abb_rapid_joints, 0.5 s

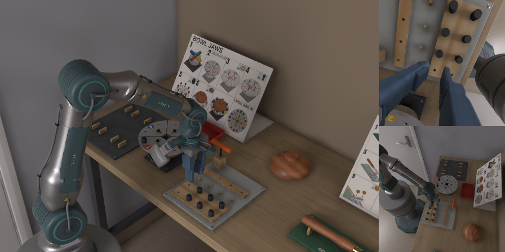R joints 54 12 116 1 51 -102, 296 -355 76, 1 1 -100, -75 67 0, 25. Torso joints 75. Base. Camera -977 -443 1202, 81 6 -59, 6 -100 -1
MoveAbsJ [53.6,12.5,116.4,0.9,51.2,-102.4], vmax, fine, tool0;
g_MoveTo 25.0;
Set_torso [75.2];
Set_base [0.0,0.0,0.0];

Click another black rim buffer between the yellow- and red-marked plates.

MoveAbsJ [56.7,15.2,116.9,0.1,47.4,-105.1], vmax, fine, tool0;
Set_base [0.2,0.0,0.0];
